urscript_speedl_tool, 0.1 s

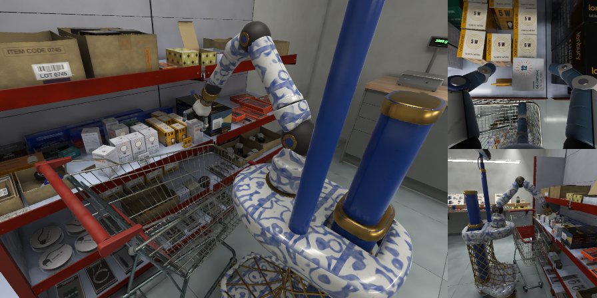R -124 484 1108, -36 84 41, 92 24 32, 99, tips 0 -58 147, 50 29 147, -50 29 147. Base. Camera 1413, 2 50 86, 100 -5 0

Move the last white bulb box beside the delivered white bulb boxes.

speedl(in_tool([-0.080, -0.184, -0.034, 0.01, 0.05, -0.23]), a=5)
rq_move(74)
set_thumb([0.000, 0.000, 0.000])
set_index([0.000, 0.000, 0.000])
set_middle([0.000, 0.000, 0.000])
set_base([0.000, 0.000, 0.00])
